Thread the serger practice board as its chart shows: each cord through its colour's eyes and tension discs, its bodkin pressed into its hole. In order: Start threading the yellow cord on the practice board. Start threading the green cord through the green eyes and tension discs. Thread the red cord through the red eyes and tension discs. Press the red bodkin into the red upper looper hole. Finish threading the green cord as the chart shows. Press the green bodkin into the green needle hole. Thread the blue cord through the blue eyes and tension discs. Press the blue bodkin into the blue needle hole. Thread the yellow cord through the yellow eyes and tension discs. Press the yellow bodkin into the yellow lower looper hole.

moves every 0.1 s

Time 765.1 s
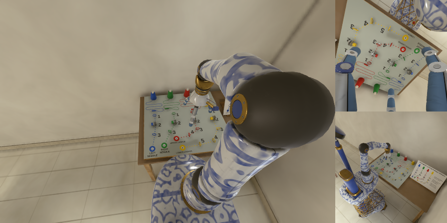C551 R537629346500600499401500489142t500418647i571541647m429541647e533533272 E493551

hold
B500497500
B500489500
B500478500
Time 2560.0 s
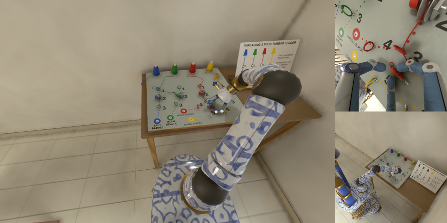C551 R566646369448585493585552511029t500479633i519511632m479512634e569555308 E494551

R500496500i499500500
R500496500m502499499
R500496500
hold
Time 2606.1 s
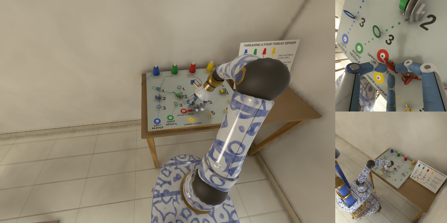C551 R536641367457590492588544516021t500481632i516509633m484510633e551545303 E494551

R493505494500509500500
R493508493500507500500
R494510495
R496510497
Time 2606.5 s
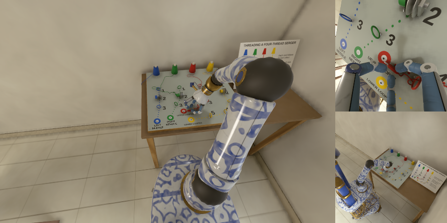C551 R533645365456590496589544508021t500481632i516509633m484510633e550543301 E494551

R498509498
R499507499
R500505500
R500503500
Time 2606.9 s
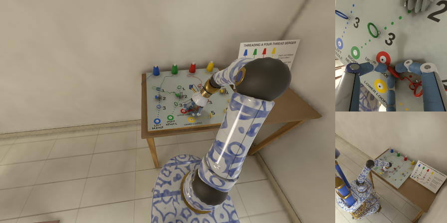C551 R533648364456590496589544508021t500481632i516509632m484509632e550544302 E494551

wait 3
R500500500t500502501i498500501m502500501
Rt500505501i496498501m504498501
Ri496498500
Rt500505500i496498500m504498500
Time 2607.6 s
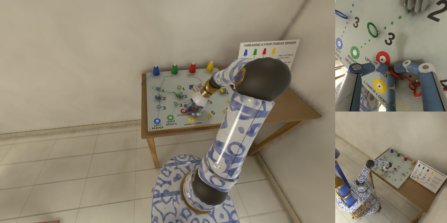C551 R533648364456590496589544509014t500485633i513507633m487507633e550544302 E494551

Rt500501498i498499498m502499498
hold
Rt500502499i498499499m502499499
hold
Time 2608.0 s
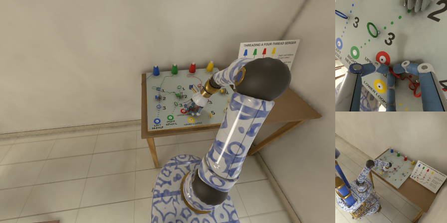C551 R533648364456590496589544508012t500486631i512506632m488506632e550544302 E494551

hold
Rm503499499
Ri497499498
R499500500500500499500
R496498500500500497500
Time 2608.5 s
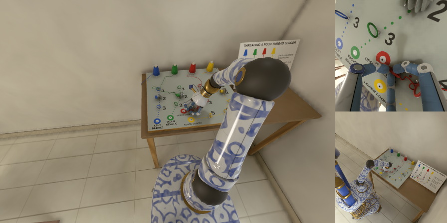C551 R533648364456590496589544508011t500487632i512506632m488506633e550544302 E494551

R493495499501500494500
R492494499502499490500i498499499
R493494499503498485500
R494495499504498483500
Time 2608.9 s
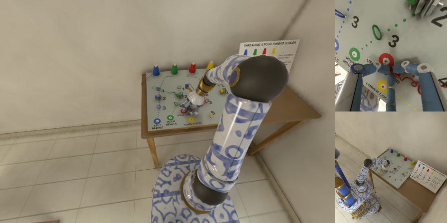C551 R530646364470595498595530511010t500488632i512506632m489506633e544541298 E494551

R495495500504498483500
R496496500503498483500
R496497500503498482500
R495497499503498482500m502499499
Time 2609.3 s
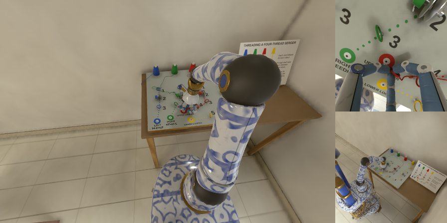C551 R529644364496600502599504515010t500488632i512506632m489506633e536538294 E494551

R496497499503498482500
R496498500503497483500
R496499500503498483500
R496499499502498482500
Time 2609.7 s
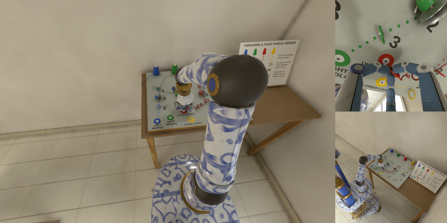C551 R529643364522597507596478518010t500488632i512506632m488506633e530538293 E494551

R497499499502498482500
R497500500502498483500e489505509
R497501500502498485500
R498501500501499491500
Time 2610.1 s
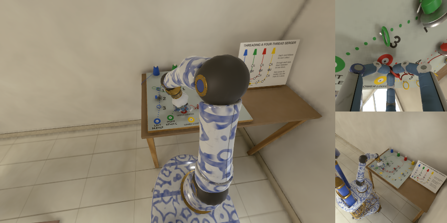C551 R528643364545589511587454520009t500488632i512506632m489506633e525540296 E494551

hold
hold
hold
R502501501
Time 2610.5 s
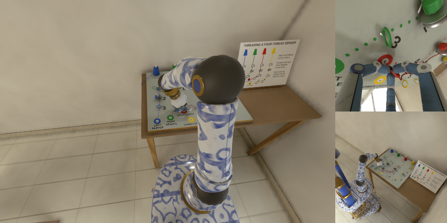C551 R528643364547588511585452520010t500488632i512506632m488506633e524540297 E494551

R503502502
R502502501
R501502500
R500502500
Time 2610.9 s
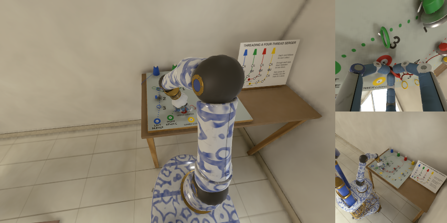C551 R529644365547588511585452520010t500488631i512506633m488506633e524540298 E494551

R500503500m502499498
hold
hold
R498499499499500503500
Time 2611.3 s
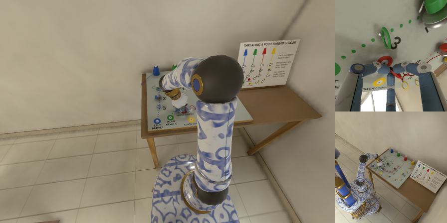C551 R529644365547588511586452520010t500488632i512506633m488506632e524540298 E494551

R497499499499500506500
R497499500499500508500
R497499500498500508500m502500499
R497499499498500508500
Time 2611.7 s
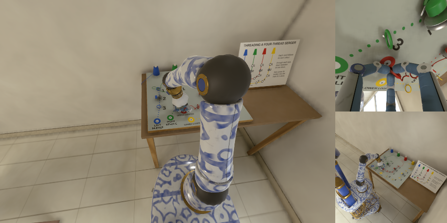C551 R527644364536593509590463521010t500488632i512506632m488506632e526539297 E494551

R497499499498500508500
R497498499498500507500
R497499499498500507500
R497499499498500508500
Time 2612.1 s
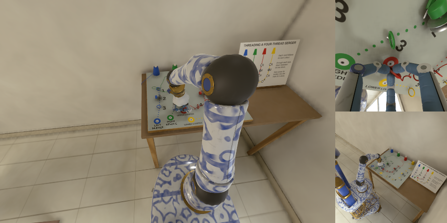C551 R525644364526596506594474522010t500488632i512506632m488506632e528539295 E494551

R497499500498500508500
R498500500
R499502500
hold
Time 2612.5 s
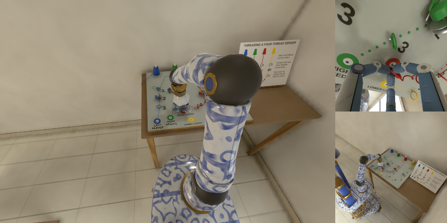C551 R524645363520598505595479522010t500488632i512506632m488506632e530539295 E494551

hold
hold
R501497500501500499500
R502494501501500496500
R503494501502500493500
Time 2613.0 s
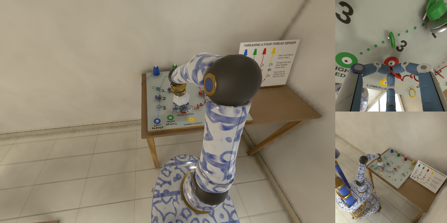C551 R525643364524597506594475522010t500488632i512506632m488506632e529539295 E494551

R504496501502500490500
R506498500503500488500
R506500501503500487500
R505501501503500488500
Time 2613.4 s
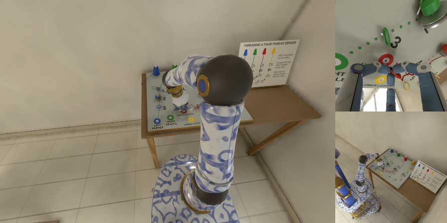C551 R528642364541591509589458520010t500488632i512505632m488506632e526539295 E494551

R504503501502500490500
R502502501501500494500
hold
hold
hold
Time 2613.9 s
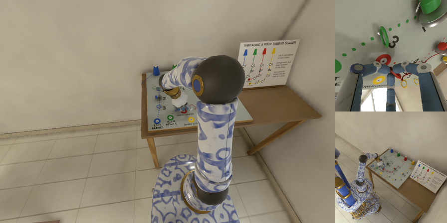C551 R529643365547587511585452520010t500488632i512505632m488506632e524540297 E494551

hold
R499502500
R498504501
R498503501
R499502500
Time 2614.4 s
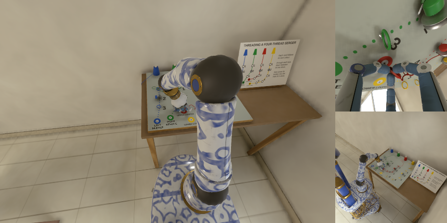C551 R528644365547587511585452520010t500488632i512505632m488506632e523541298 E494551

R500502500
R501502500
hold
R500500500
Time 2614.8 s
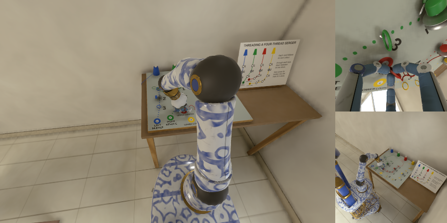C551 R528645365547588511585452520010t500488632i512506632m488506632e523541298 E494551

hold
hold
hold
R499500499499500503500
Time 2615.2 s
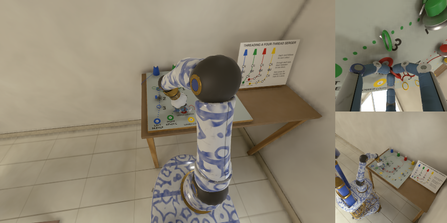C551 R528645365547588511585452520010t500488632i512506632m488506632e523541299 E494551

R497499499499500506500
R497498499499500508500
R497499499498500508500
R498500499498500506500
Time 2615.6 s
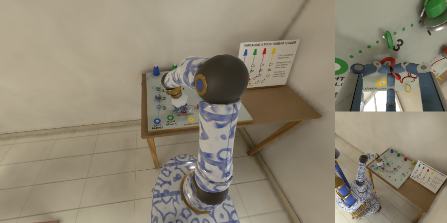C551 R526645364538592509590461521010t500488632i512506632m488506632e526540297 E494551

hold
hold
hold
hold
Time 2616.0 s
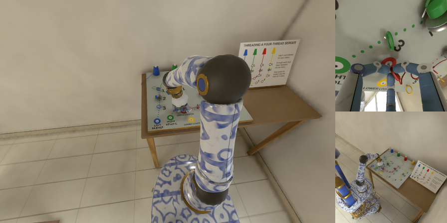C551 R526645364536593508591463521010t500488632i512506633m488506632e526540297 E494551

R499500500500500502500
R497499500499500505500
R497499500498500507500
R497499499498499508500
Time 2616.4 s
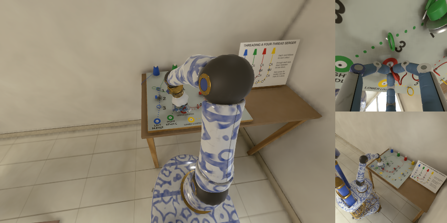C551 R525644364530595507593469521010t500488632i512506633m488506632e527539296 E494551

R497499499498499508500
R497499499498500507500
R498501500
R499502500500500502500
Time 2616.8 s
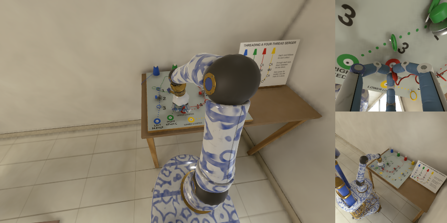C551 R524644364521598505595479522010t500488632i512506633m488506633e529539296 E494551

hold
hold
hold
hold
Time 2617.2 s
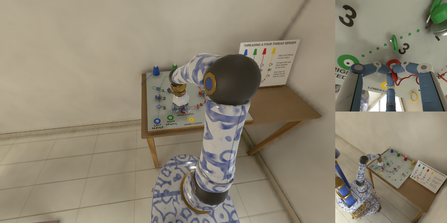C551 R523645364520598505595479522010t500488632i512505632m488506633e529539296 E494551

Rt500499500i498501499m502500499
Rt500495500i501503499m498502499
Rt500492501i505505500m494504500
Rt500491501i507505500m493504500
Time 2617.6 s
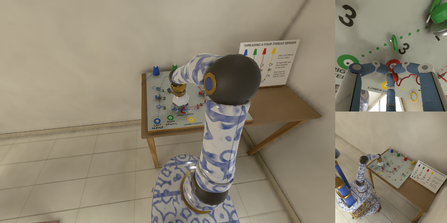C551 R523645364520598505595479522016t500484632i513508632m486508632e529539296 E494551

hold
hold
hold
hold
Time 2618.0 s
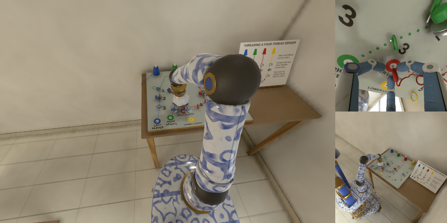C551 R523645364520598505595479522028t500478633i519511632m481511632e529539296 E494551

R501499500499500502500
R503498501499500505500
R505496501498500508500
R505496501498500509500
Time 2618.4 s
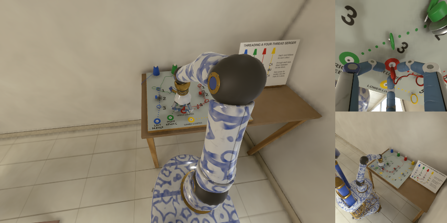C551 R525644364512599503597488523029t500478633i519511632m481511632e531539295 E494551

R504496501498500509500
R504496501498500509500
R503497501498500507500
hold
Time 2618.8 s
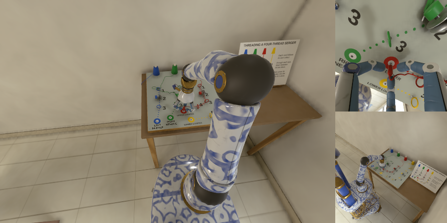C551 R526643364500600500597500523029t500478633i519511632m481511632e535539295 E494551

R500499500500500501500
hold
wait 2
R500500500t500506500i496498500m504498500
hold
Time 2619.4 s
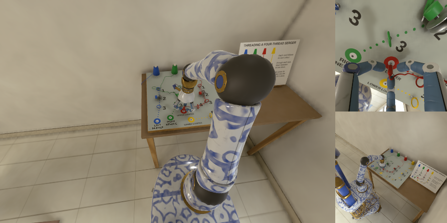C551 R526642364500600500597500523027t500479633i519511632m481510632e535538295 E494551

Rt500506500i496498500m504498500
Rt500504500i496498500m504498500
Rt500504500i496498500m504498500
Rt500504500i496498500m504498500
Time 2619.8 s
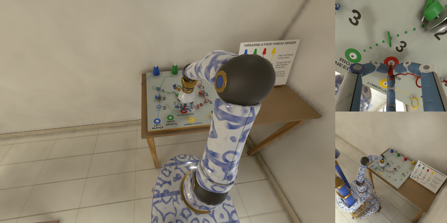C551 R526643364500600500597500523015t500486633i514508632m486508633e535538295 E494551

Rt500504500i496497500m504498500
Rt500505500i496497500m504498500
Rt500505500i496497500m504498500
Rt500502498i498499498m503499498
